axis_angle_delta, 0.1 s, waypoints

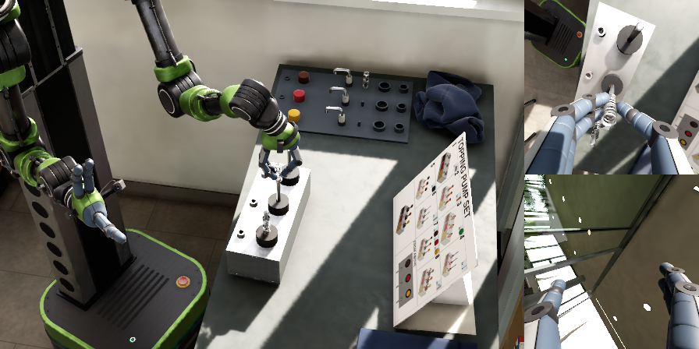R 491 -375 532, 68 -24 69, -65 24 72, 126, tips 0 -75 146, 12 74 147, -12 74 147. L 567 108 237, -3 -2 -100, 85 52 -4, 8, tips 0 14 145, 12 -11 146, -12 -12 147. Base. Camera 1275 -983 1551, -40 58 -71, 84 55 -3

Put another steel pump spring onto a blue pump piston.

right position: 0.0 0.0 0.0; rotation: -0.94 -0.35 -0.03 0.2; thumb: 0.0 0.0 0.0; index: 0.0 0.0 0.0; middle: 0.0 0.0 0.0
left position: -0.1 -0.1 -3.5; gripper: 0.0; thumb: 0.0 -0.7 -0.3; index: 0.0 0.5 -0.2; middle: 0.0 0.7 -0.2
base: 0.0 0.0 0.0
